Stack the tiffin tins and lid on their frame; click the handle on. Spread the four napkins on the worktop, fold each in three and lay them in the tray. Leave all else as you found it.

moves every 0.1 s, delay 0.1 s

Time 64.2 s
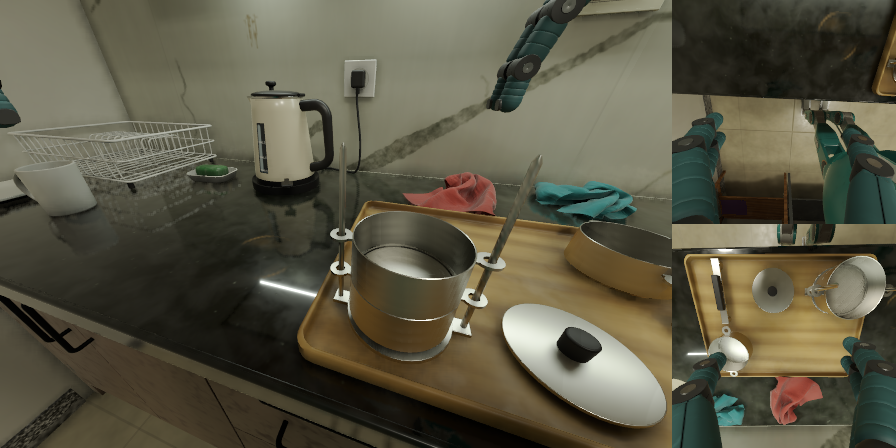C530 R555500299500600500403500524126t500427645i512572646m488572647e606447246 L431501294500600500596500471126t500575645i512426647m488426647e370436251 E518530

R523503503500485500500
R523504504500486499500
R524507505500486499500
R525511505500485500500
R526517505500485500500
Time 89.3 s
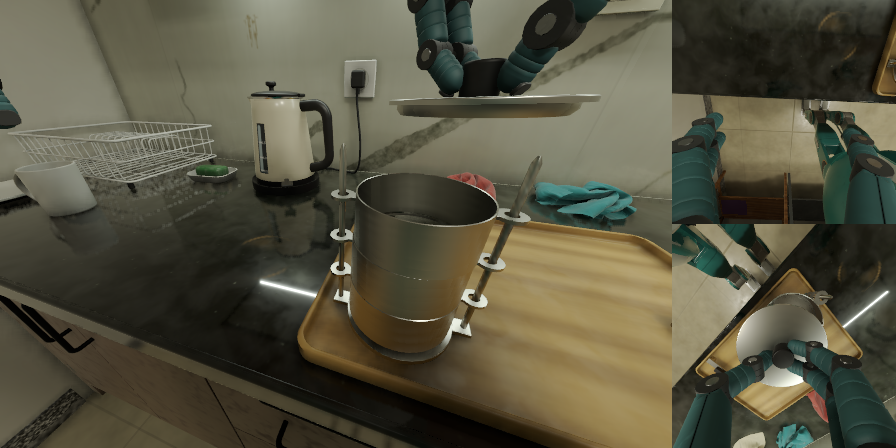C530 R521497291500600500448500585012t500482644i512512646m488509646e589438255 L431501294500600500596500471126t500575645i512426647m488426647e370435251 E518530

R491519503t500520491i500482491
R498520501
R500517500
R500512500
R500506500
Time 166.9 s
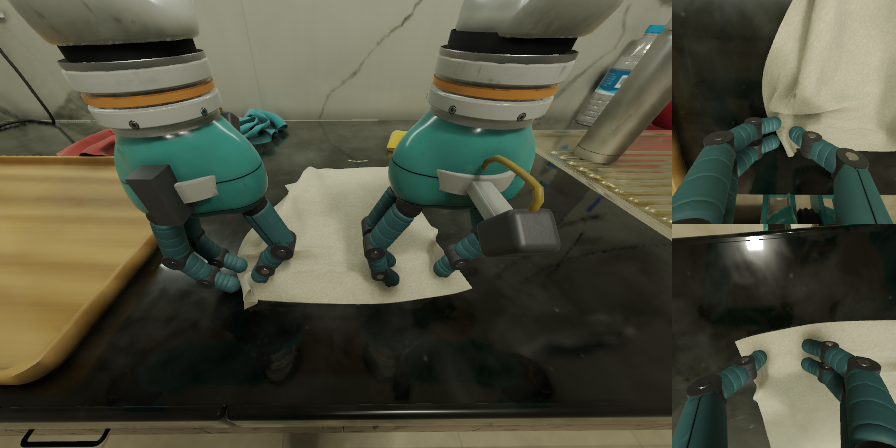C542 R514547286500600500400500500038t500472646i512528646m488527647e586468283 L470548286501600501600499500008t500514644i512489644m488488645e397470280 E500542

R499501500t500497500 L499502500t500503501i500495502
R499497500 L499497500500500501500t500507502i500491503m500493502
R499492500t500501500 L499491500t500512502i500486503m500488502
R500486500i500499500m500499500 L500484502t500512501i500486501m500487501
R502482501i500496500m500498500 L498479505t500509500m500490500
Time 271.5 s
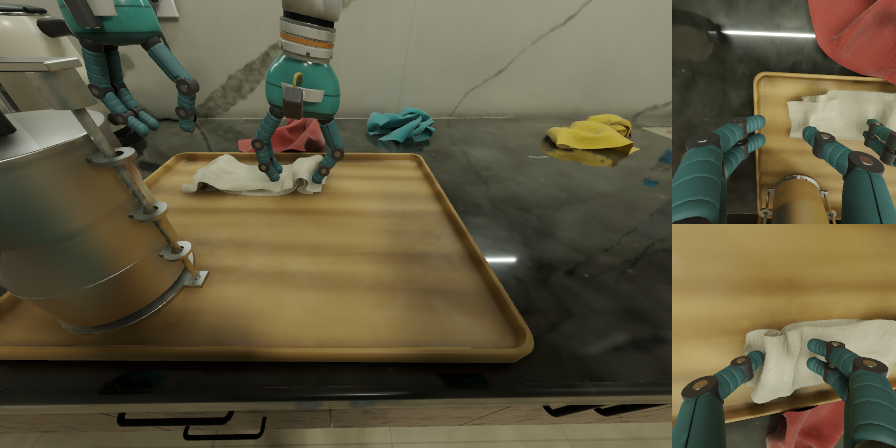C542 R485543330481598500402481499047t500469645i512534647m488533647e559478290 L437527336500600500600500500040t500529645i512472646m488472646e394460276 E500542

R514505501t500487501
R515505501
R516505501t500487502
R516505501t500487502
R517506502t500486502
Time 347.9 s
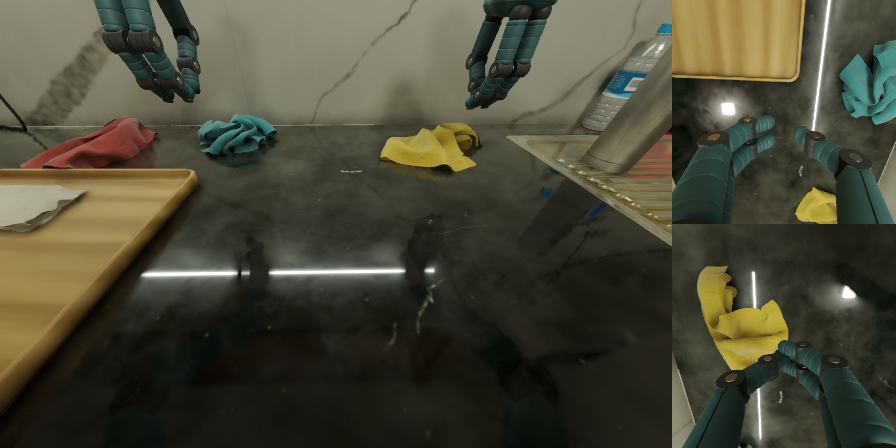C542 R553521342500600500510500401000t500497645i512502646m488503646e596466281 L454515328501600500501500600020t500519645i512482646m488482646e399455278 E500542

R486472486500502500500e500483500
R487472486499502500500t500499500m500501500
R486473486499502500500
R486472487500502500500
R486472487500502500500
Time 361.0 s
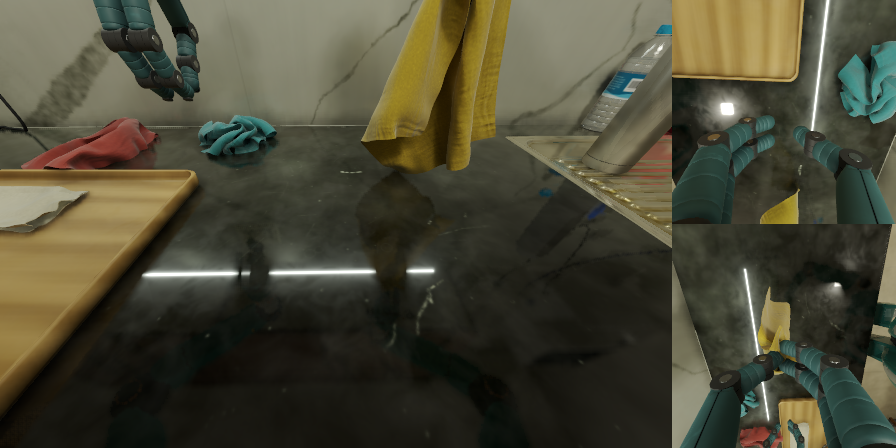C542 R533481323500600500500500400000t500491646i512503646m488502646e591440279 L454514328501600501501499600020t500519645i512482646m488482646e398455278 E500542

hold
hold
hold
hold
hold
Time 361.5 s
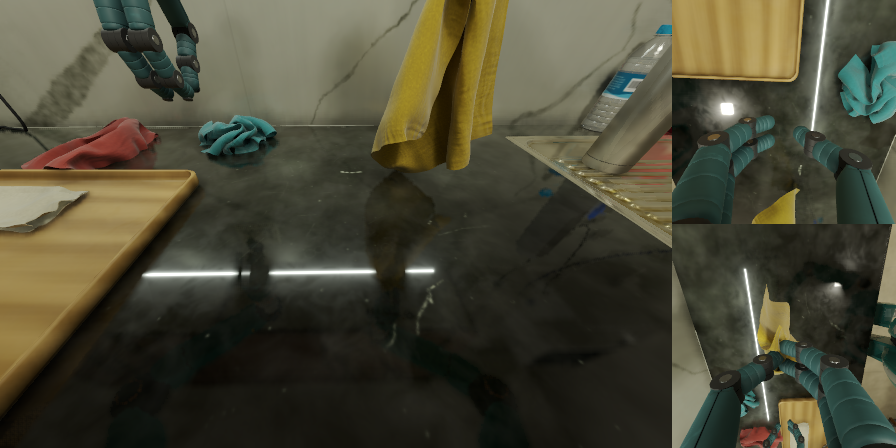C542 R533481323500600500500500400000t500491646i512503646m488502646e591440279 L454514328501600501501499600020t500519645i512482646m488482646e398455278 E500542

hold
hold
hold
hold
hold
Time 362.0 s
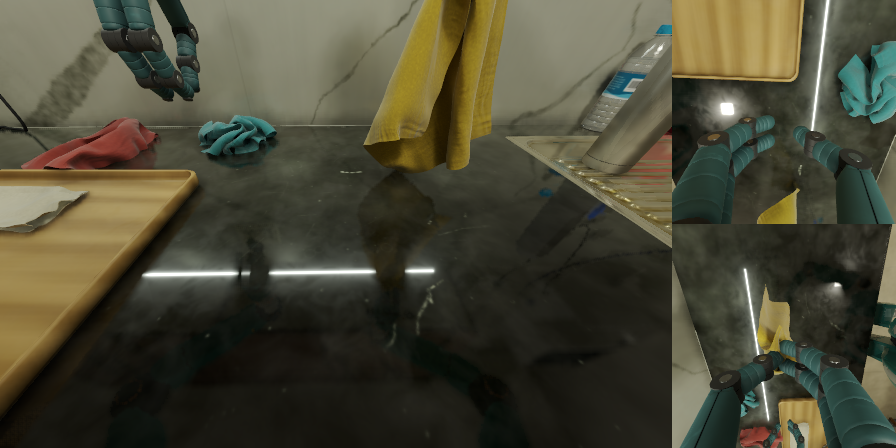C542 R533481323500600500500500400000t500491646i512503646m488502646e591440279 L454514328501600501501499600020t500519645i512482646m488482646e398455278 E500542

hold
hold
hold
hold
hold
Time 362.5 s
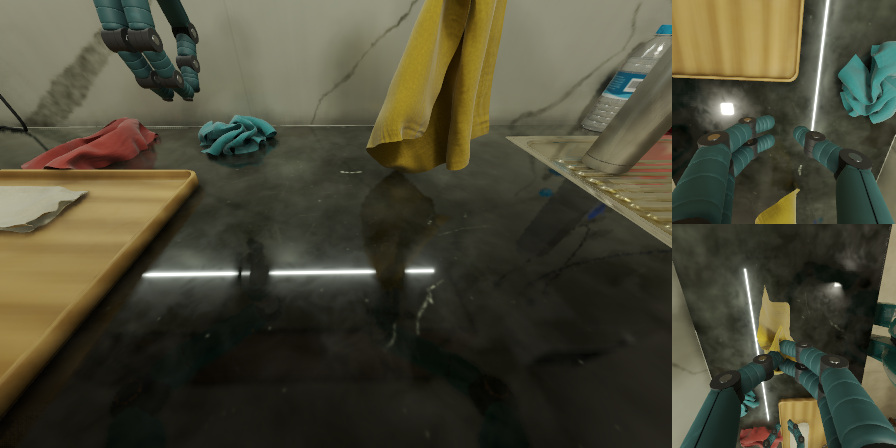C542 R533481323500600500500500400000t500491646i512503646m488502646e591440279 L454514328501600501501499600020t500519645i512482646m488482646e398455278 E500542

hold
R500500501500502500500
R501500501500504500500
R503500501500505500500
R504500501500507500500
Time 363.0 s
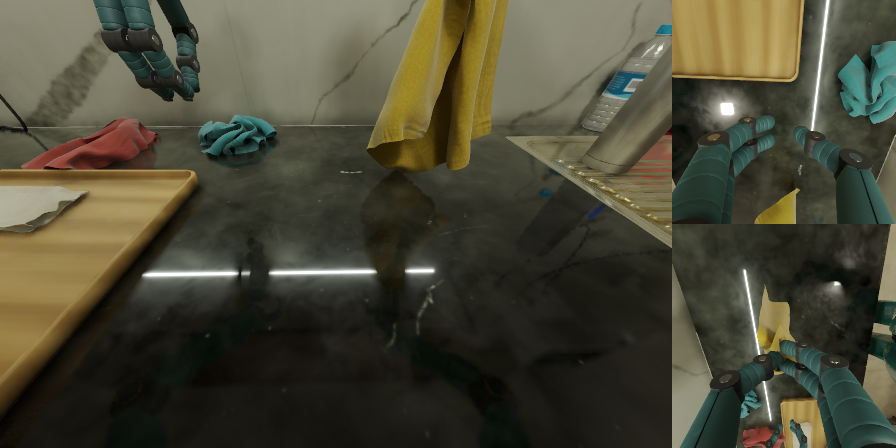C542 R533481323500600500497500400000t500491646i512503646m488502646e591440279 L454514328501600501501499600020t500519645i512482646m488482646e398455278 E500542

R505500502500509500500
R505500502500510500500
R505500502500511500500
R505500502500512500500
R506500502501512500500
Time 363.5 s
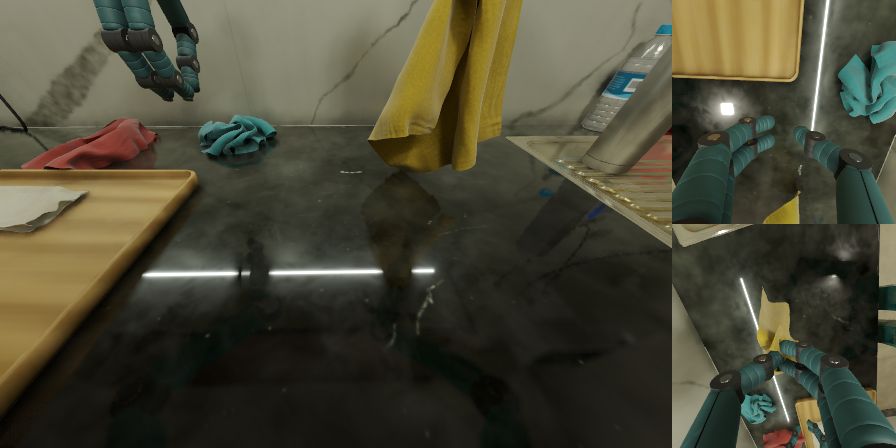C542 R536481324500600500480500402000t500491646i512503646m488501646e592440279 L454514328501600501501499600020t500519645i512482646m488482646e398455278 E500542

R506500502501511499500
R505500502500511500500
R505500503500511500500
R506500503500511500500
R506500502500511500500
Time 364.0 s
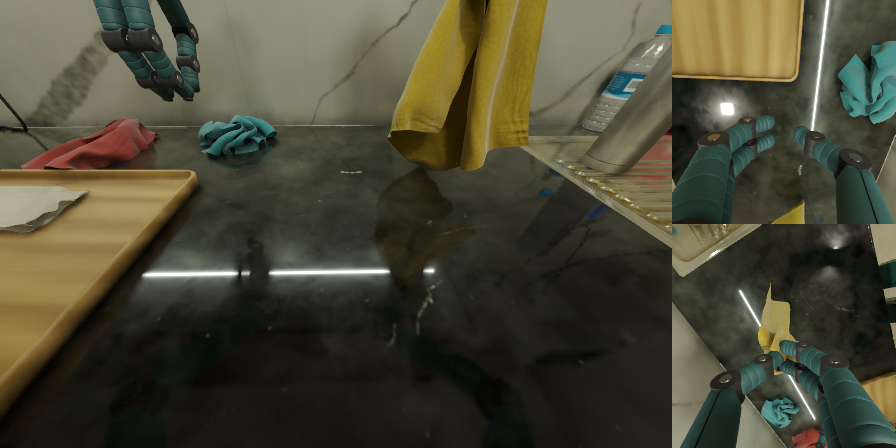C542 R539481326500600500459500409000t500491646i512503646m488501646e593440278 L454514328501600501501499600020t500519645i512482646m488482646e398455278 E500542

R505500501500511500500
R505501502500511500500e503496498
R505501502500511500500
R505500502500511500500
R506498502500511500500
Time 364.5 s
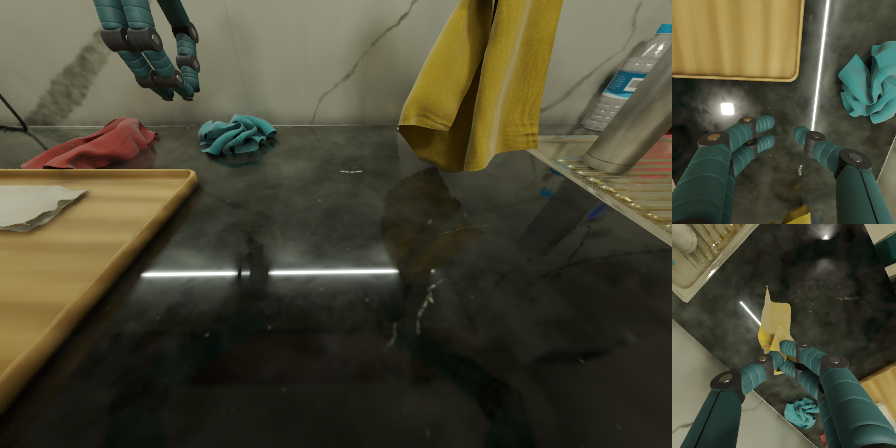C542 R542481327500600500440500420000t500492646i512503646m488501646e595439277 L454514328501600501501499600020t500519645i512482646m488482646e398455278 E500542

R506500502500512500500
R505501502500512500500
R505500502500511500500
R505500502500511500500
R503502502500511500500
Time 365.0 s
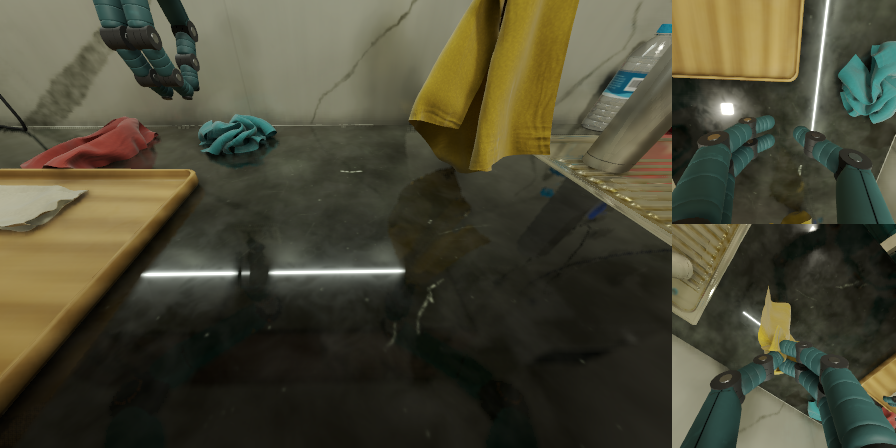C542 R545481328500600500424500435000t500492646i512503646m488501646e596439276 L454514328501600501501499600020t500519645i512482646m488482646e398455278 E500542

R498505500500511500500
R492508499501511500500
R488511499501511500500
R488511499500511500500
R488512498500511500500
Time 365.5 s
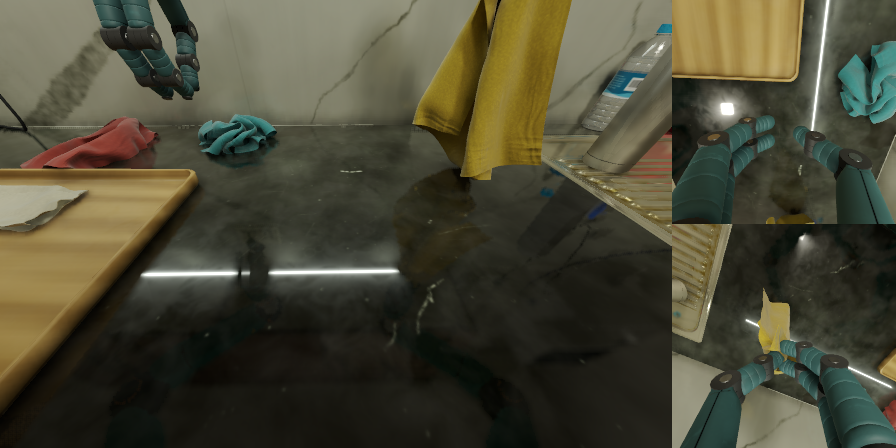C542 R543485328500600500412501453000t500492646i512503646m488501646e595440277 L454514328501600501501499600020t500519645i512482646m488482646e398455278 E500542

R487513498500510500500
R484517496500506500500e493503504
R481520494
R479522492
R479524492
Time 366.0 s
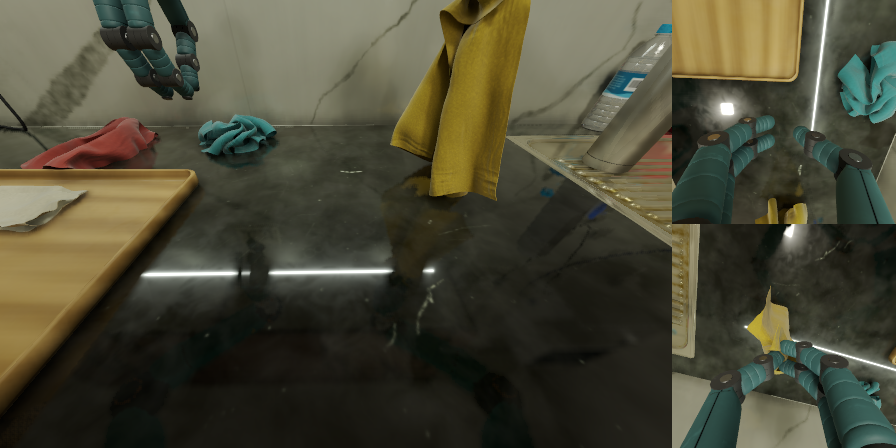C542 R534493326501600500406501465000t500492646i512503646m488501646e592442279 L454514328501600501501499600020t500519645i512482646m488482646e398455278 E500542

R479523493
R479523493
R479524492
R479524492
R479524492
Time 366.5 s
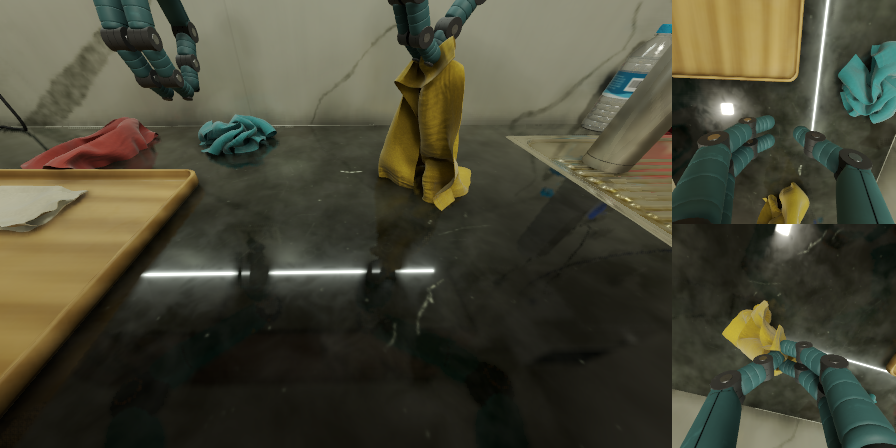C542 R523506322501600500406501465000t500492646i512503646m488501646e586449283 L454514328501600501501499600020t500519645i512482646m488482646e398455278 E500542

R479523493e486508506
R479523493
R479523492
R478523492
R479523492
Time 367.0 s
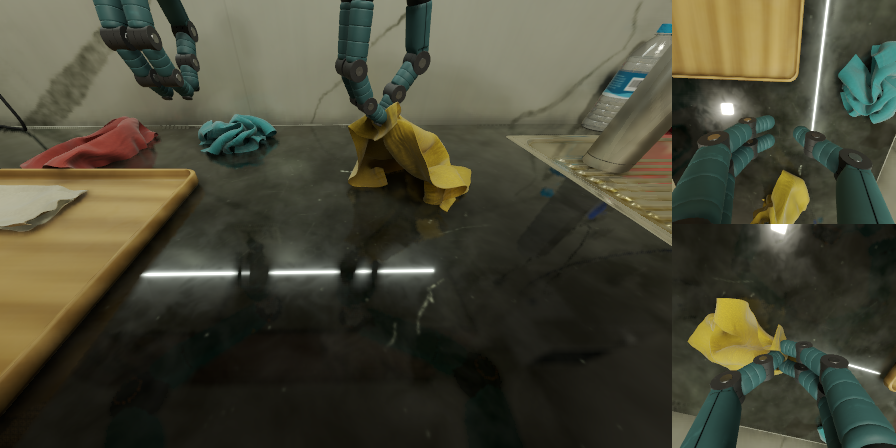C542 R512518318501600500406500465000t500492646i512503646m488501646e578455287 L454514328501600501501499600020t500519645i512482646m488482646e398455278 E500542

R479523493
R479523493
R478523492501501499500
R477522491
R477521491501500498500
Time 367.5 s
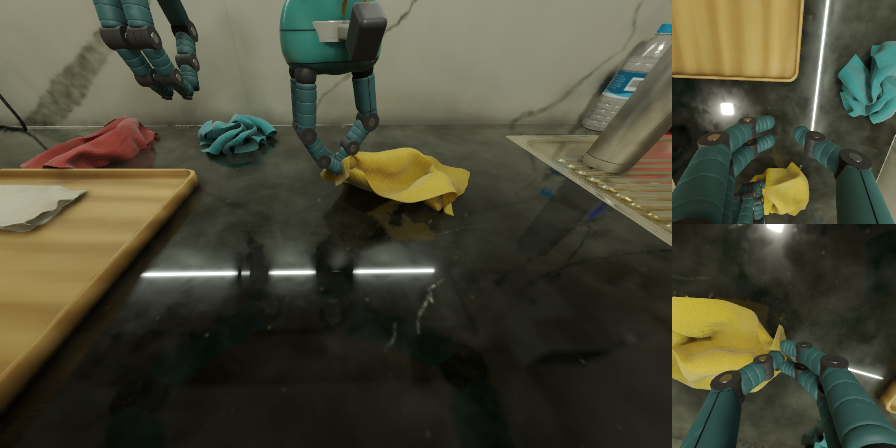C542 R499532313501600500406501466000t500492646i512503646m488501646e568462289 L454514328501600501501499600020t500519645i512482646m488482646e398455278 E500542

R480520493501500498500
R489520496501500498500e485507499
R500519500
R504514502501500499500
R505511502
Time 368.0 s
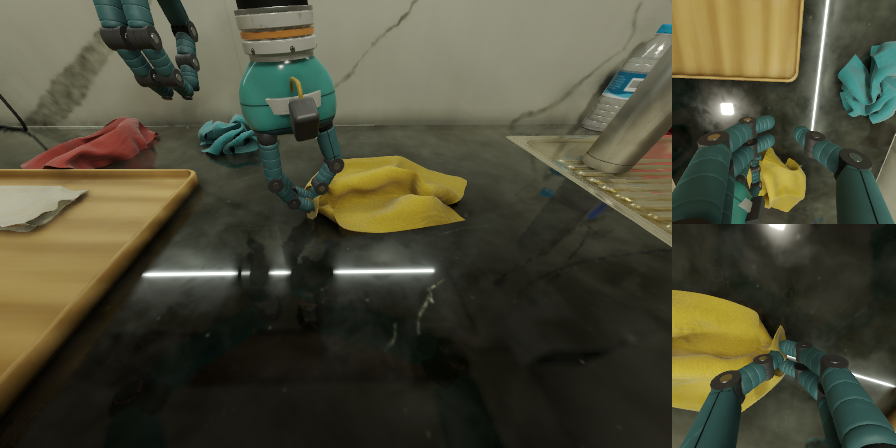C542 R491543310505600502406505466000t500492646i512503646m488501646e558468289 L454514328501600501501499600020t500519645i512482646m488482646e398455278 E500542

R502505501
R501502500
hold
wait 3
R500500499
hold
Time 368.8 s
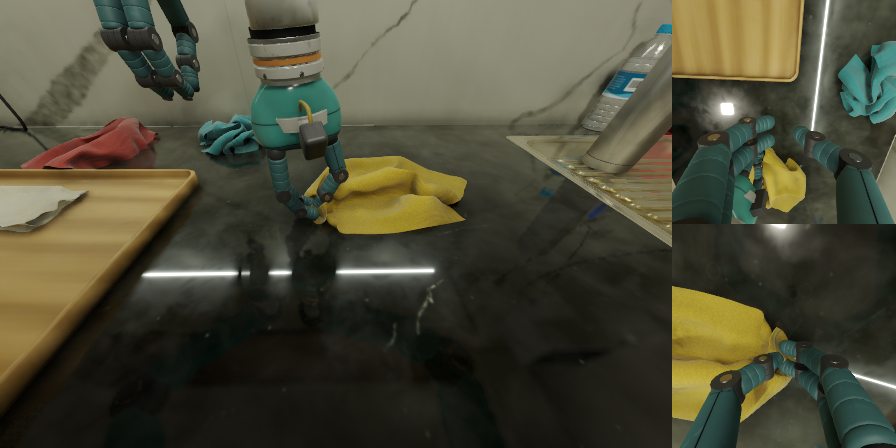C542 R492546311505600502406506466000t500492646i512503646m488501646e559469289 L454514328501600501501499600020t500519645i512482646m488482646e398455278 E500542

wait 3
R500501500
hold
hold
R500501500
R500502500
hold
hold
Rt500519490i500487493m500489494
R499501499t500506495i500500497m500502498
R497501498t500490499i500515500m500517500
R496501498t500484500i500520500m500521501
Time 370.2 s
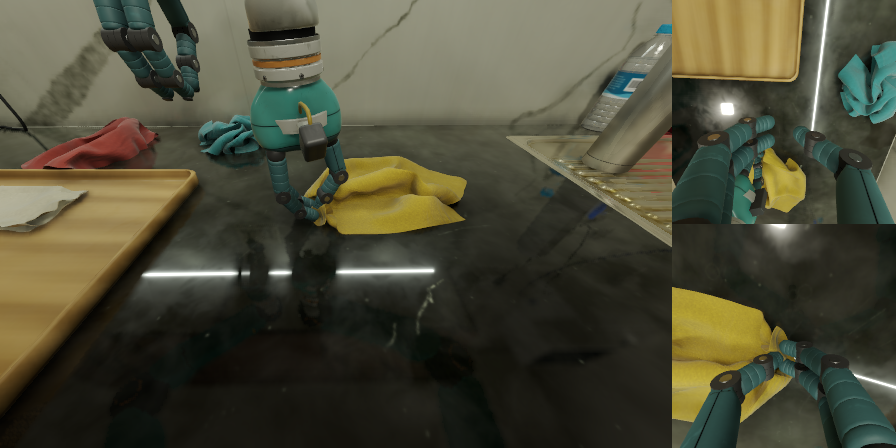C542 R492547311505600502406506466000t500492645i512503646m488501646e558470289 L454514328501600501501499600020t500519645i512482646m488482646e398455278 E500542

R496500499t500482501i500521501m500522501
R497501499t500490501i500518501m500518501
R497501499t500497500i500513501m500513501
R496502498m500509501
R496502498t500506498i500498500m500498500
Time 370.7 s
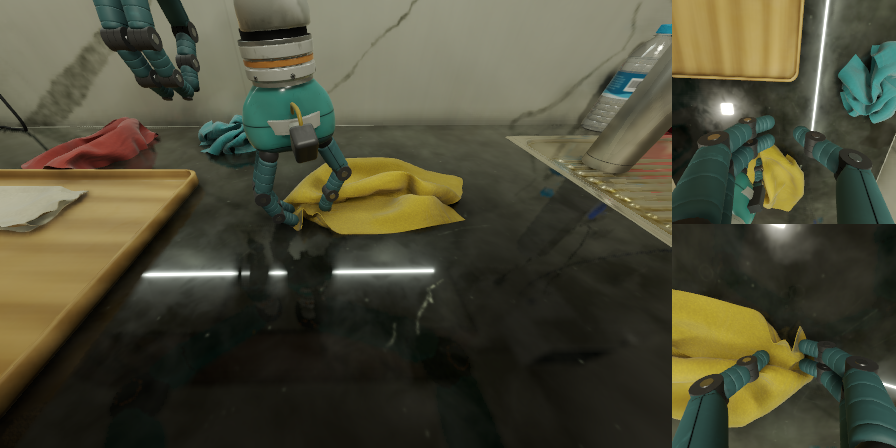C542 R490546310505600502406506466033t500475645i512525645m488525646e557470289 L454514328501600501501499600020t500519645i512482646m488482646e398455278 E500542

R496502498t500514495i500488498m500488498
R496501499t500520492i500482496m500482496
R497501499t500516494m500485496
Rt500488505i500506503m500506503
Ri500511504m500511504
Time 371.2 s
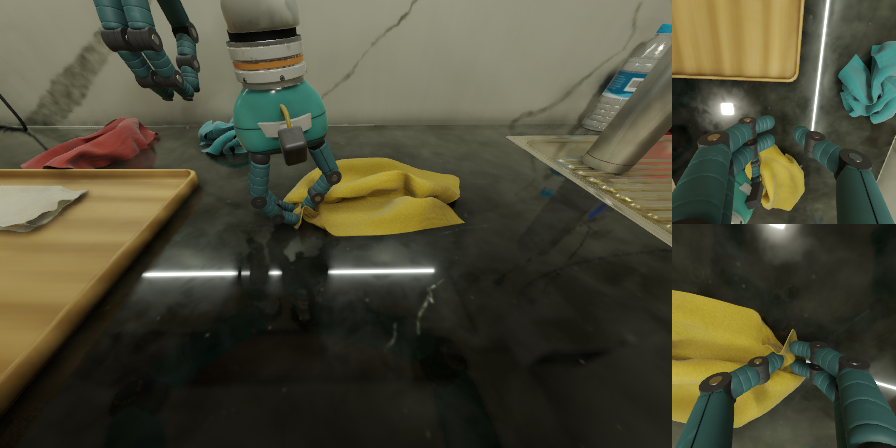C542 R489547309505600502406506466002t500493639i512512643m488512643e555470289 L454514328501600501501499600020t500519645i512482646m488482646e398455278 E500542

R499501500t500484506
Ri500506502
Ri500505501m500505501
Ri500505502
Ri500506502m500505502
R500499499500499500500i500506502m500505502 L501500499t500505500i500495500m500495500
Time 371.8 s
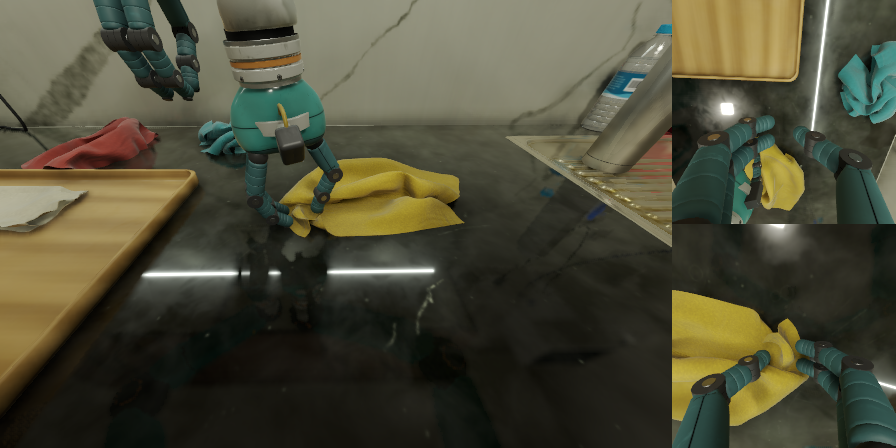C542 R488547309505600502406506466028t500476646i512521646m488521646e555470289 L454514328501600501501499600020t500519645i512482646m488482646e398455278 E500542

R501495499500498500500 L502499498
R501488500499497500500i500504501m500504501 L503500497
R501481501499495500500i500499500m500500499 L504502495
R504479500500493500500i500498499m500498499 L505505493m500499500
R508481500500491499500i500497499m500497499 L506506491500499500500
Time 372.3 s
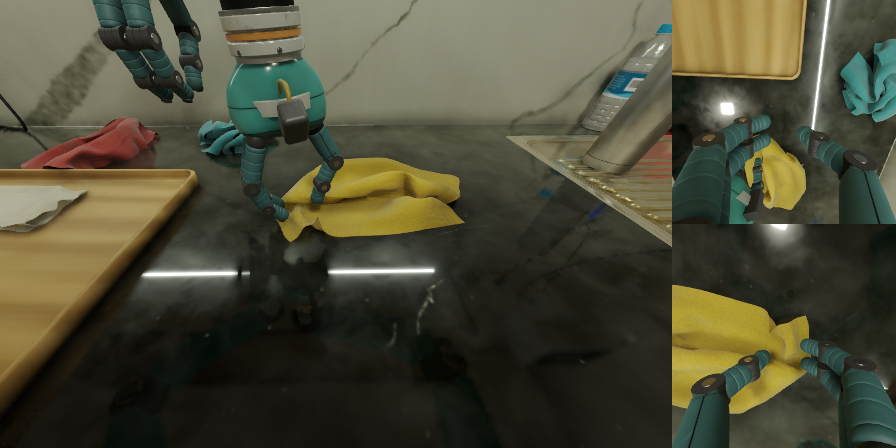C542 R489541309505600502408505461033t500476646i512526648m488526647e556467289 L456514327501600501501499600029t500524645i512477646m488478646e398455278 E500542

R511486500499490500500 L508507491
R514492501499489500500 L508507492
R516497501500488500500 L508507492499500500500
R516498501500487500500 L509507492
R516498501500487500500 L510507492500500500500
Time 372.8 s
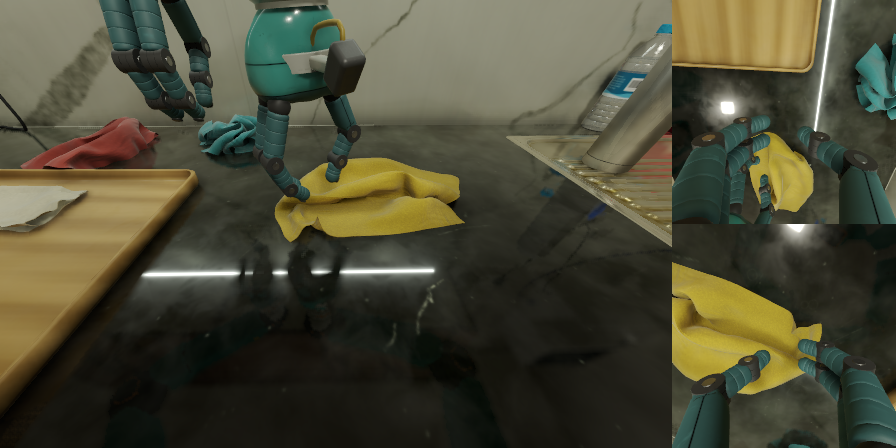C542 R495535309504600503417505444030t500476646i512523647m488523647e564463289 L460518322500600501500499600030t500524645i512477646m488477646e399456278 E500542

R516498500500488499500 L510507493
R516498500500488499500 L509507494501499500500
R517498501499488500500 L510506494
R517498501499487500500 L511506494
R516498501500487500500e515494497 L511507495501500500500
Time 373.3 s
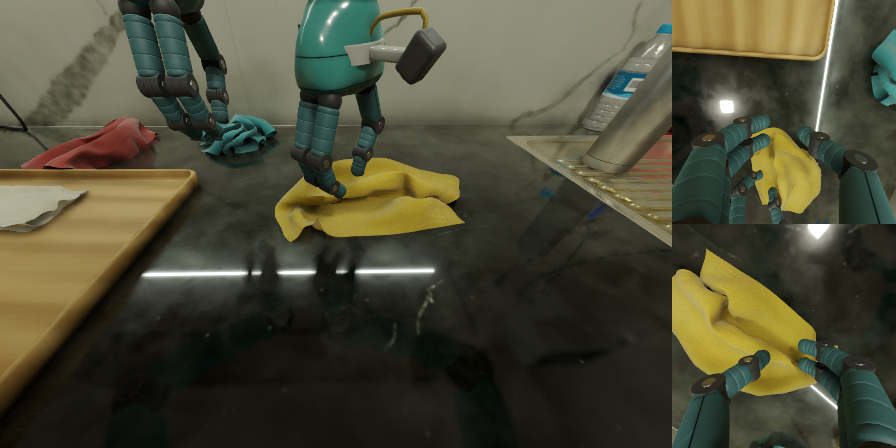C542 R504534310504600504433505426030t500476646i512523647m488523647e573462288 L465522318500600502500498600030t500524645i512477646m488477646e401458279 E500542

R516498501500488500500 L511507495
R516498501500488500500 L511506495501500500500
R516499500500488500500 L511506495
R516498500500488500500 L511506495501500500500
R516498501500488500500 L511506495
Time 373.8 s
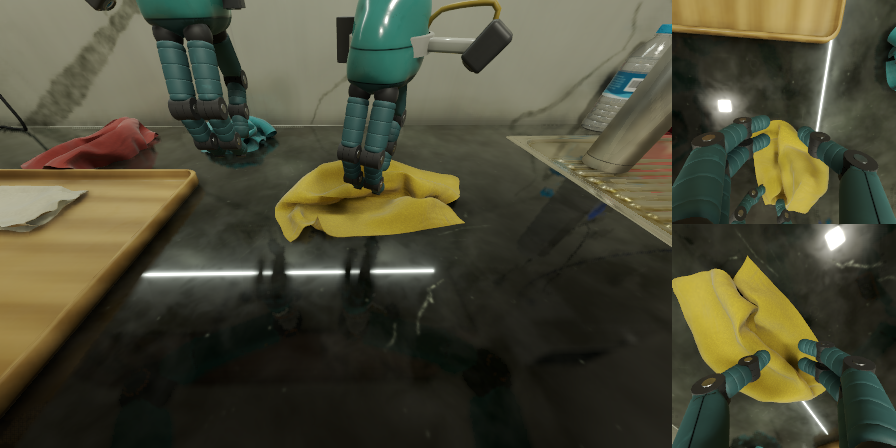C542 R512533310503600505451505413030t500476646i512523647m488523647e582460286 L471525316500600503500497600030t500524645i512477646m488477646e404460281 E500542

R516499501500487499500 L511506495501500500500
R515501502500487499500 L511506495
R514503502500488500500 L511507495501500500500
R514504502500488500500 L511507495
R515504502501488500500 L511507495501500500500
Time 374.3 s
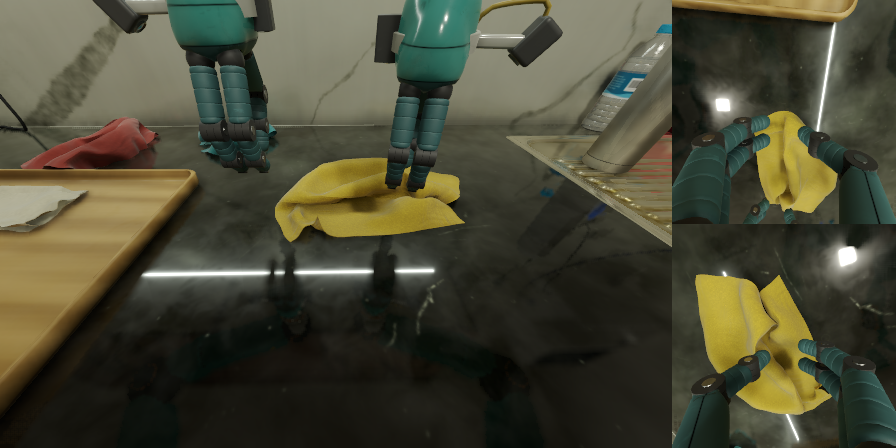C542 R521532311502600505474506404030t500476646i512523647m488523647e590460283 L477528313500600505500495600030t500524645i512477646m488477646e408462283 E500542

R514504501501488500500 L511507495
R514504501500488500500 L510507496501500500500
R514505502500487500500 L510507496
R514504502501487500500 L511508496501500500500
R513504501501489499500 L510508497
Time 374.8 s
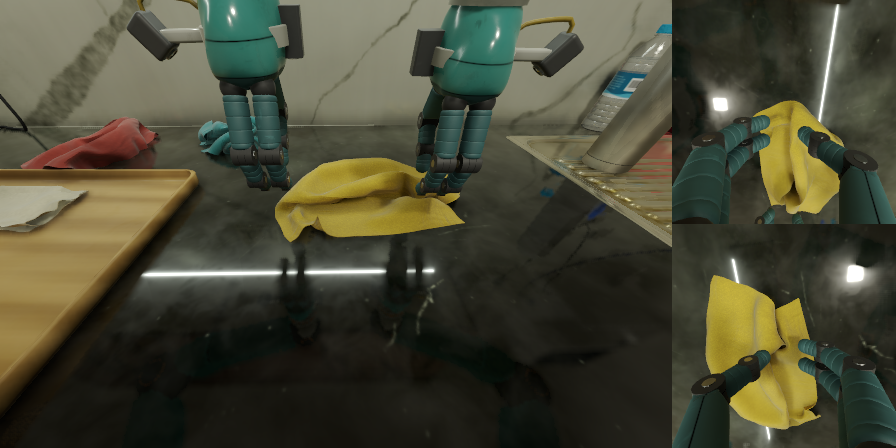C542 R529535312500600507500507400030t500476646i512523647m488523647e597460280 L484533310500600507500493600030t500524645i512477646m488477646e412464285 E500542

R511503501501491499500 L508507498501500500500
R509503501500492500500 L505506499
R507502501500494500500 L504505499
R504501501500497500500 L503503499
hold
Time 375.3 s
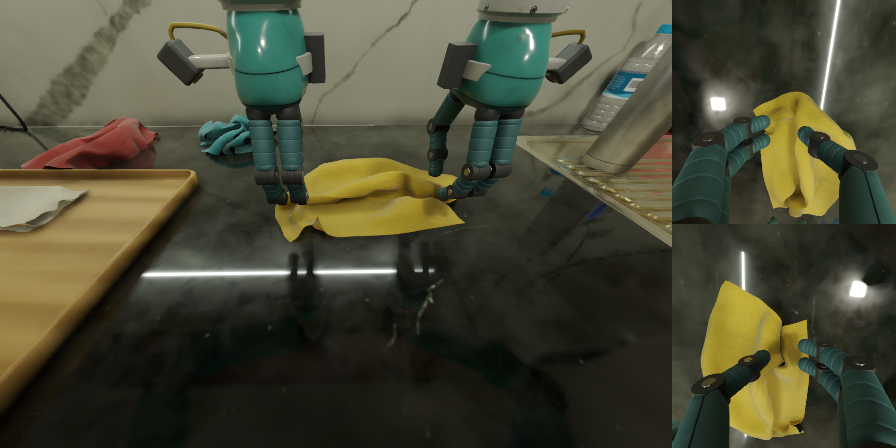C542 R535537312499600508517508402030t500476646i512523647m488523647e602461277 L487536309500600508500492600030t500524645i512477646m488477646e416467286 E500542

hold
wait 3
L500501500
hold
L500501500
hold
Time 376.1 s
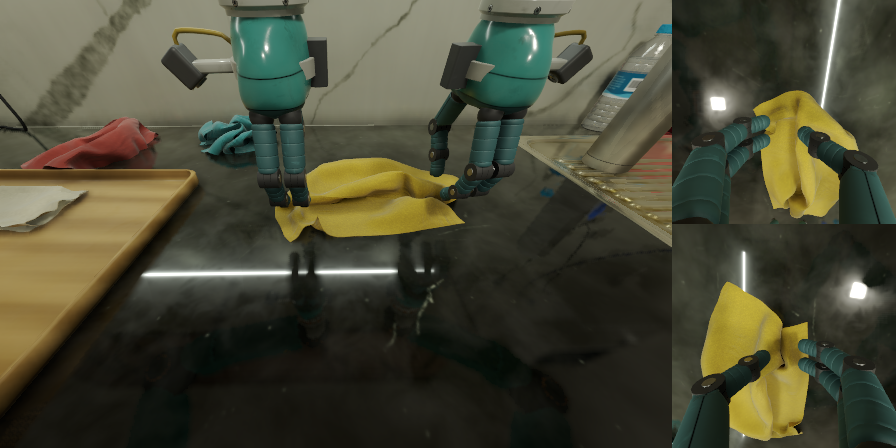C542 R535537312499600508517508402030t500476646i512523647m488523647e602461277 L488537309500600508500492600030t500524645i512477646m488477646e416467286 E500542

hold
R500502500502500501500 L498503500501500500500
R501504500504501501500 L495506499502500500500
R502507500506502501500 L493510499503500500500
R501509500507502501500e505501497 L492512499503500500500
R501511500507501501500 L493513499503500500500
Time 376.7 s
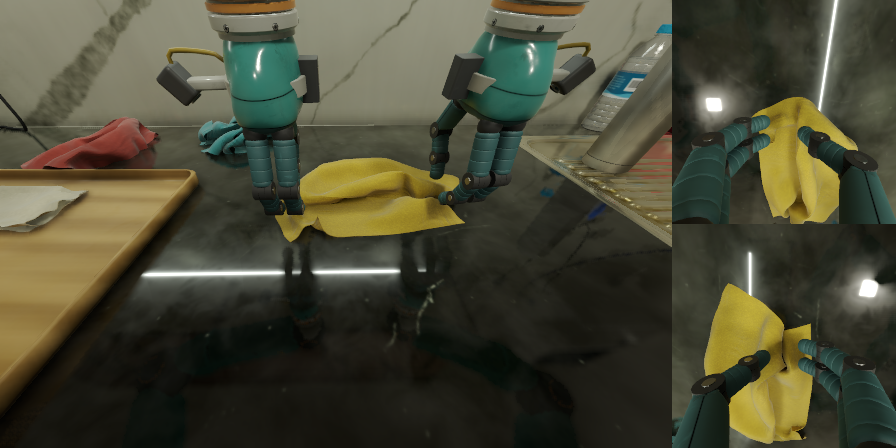C542 R536539312498599515515515402030t500476646i512523647m488523647e603461276 L485540309500599512500488599030t500524645i512477646m488477646e414468285 E500542

R501511500507501501500 L494513500
R501512500504501501500 L497512500
R500511500 L499509500
R500507500 L500505500
hold
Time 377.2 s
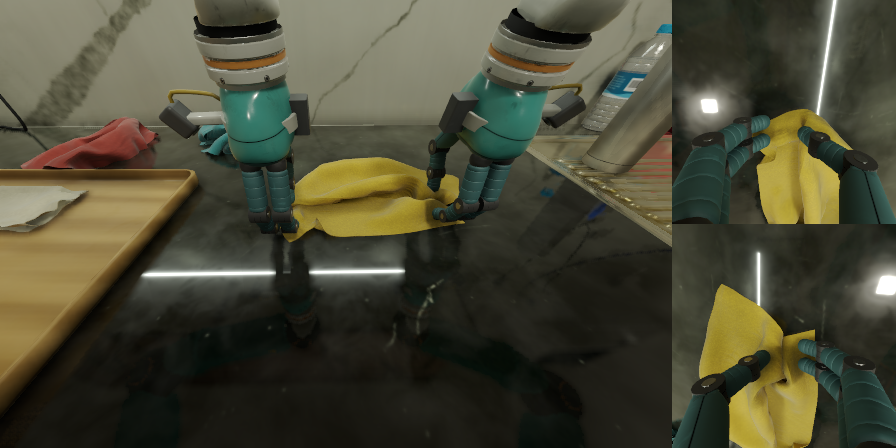C542 R536545313497597522514523404030t500476646i512523647m488523647e605464275 L483546309500599514500486599030t500524645i512477646m488477646e412472285 E500542

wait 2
R500501500 L500501500
hold
R500501500 L500502501
R500501500
R500502501 L500502500
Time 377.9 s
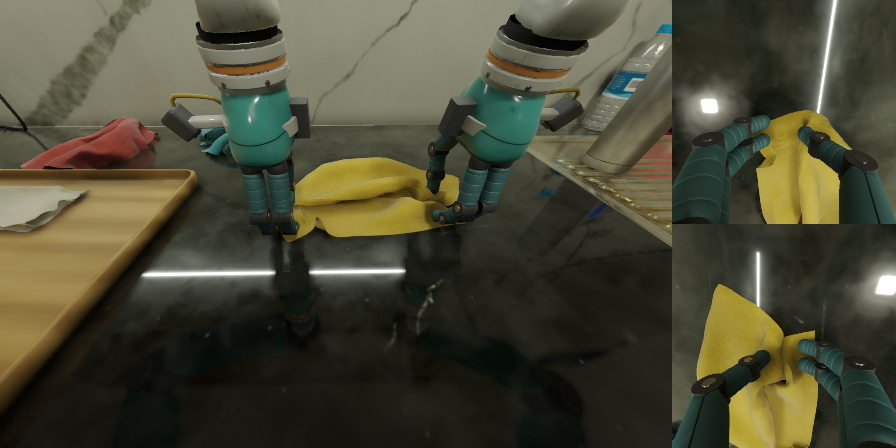C542 R536545313497597522514523404030t500476646i512523647m488523647e605465275 L483547309500599514500486599030t500524645i512477646m488477646e412472284 E500542

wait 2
R500502500
Lm500499501
R500501500 Lm500498501
Rm500501501
hold
Ri500501501m500502501
hold
R500501499i500502501 L499501500m500497501
R501501497m500503501 L498502499
R501501495 L497501498
